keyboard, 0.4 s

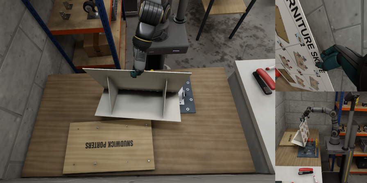R -42 517 339, -39 91 11, -2 11 -99, 0, tips 13 33 104, 21 44 105, 6 44 105. Base. Camera 890, -5 90 44, 100 5 0

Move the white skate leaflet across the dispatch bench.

> d59 s23
